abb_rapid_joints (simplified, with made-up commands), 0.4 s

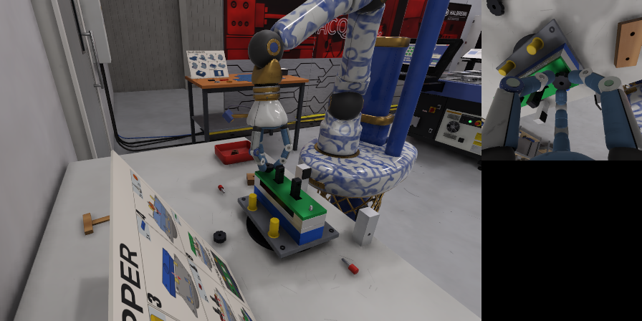R joints -39 20 -45 107 27 60 153, 490 48 125, 5 15 -99, -99 -15 -7, 23, tips 0 -19 146, 17 9 145, -18 9 147. Torso joints 487. Base. Camera 899 411 394, -60 -67 -44, -75 66 2
MoveAbsJ [-38.8,20.1,-45.4,106.7,27.2,59.5,152.7], v10, fine, tool0;
g_MoveTo 23.3;
Set_thumb [0.0,-19.4,146.2];
Set_index [16.9,9.2,145.3];
Set_middle [-18.0,9.4,147.1];
Set_torso [487.2];
Set_base [0.0,0.0,0.0];

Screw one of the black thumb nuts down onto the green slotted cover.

MoveAbsJ [-32.5,18.3,-37.1,106.9,23.4,58.1,115.0], v100, fine, tool0;
g_MoveTo 29.1;
Set_thumb [0.0,-22.8,146.2];
Set_index [19.3,10.5,145.4];
Set_middle [-20.4,10.6,147.1];
Set_base [0.1,0.0,0.0];
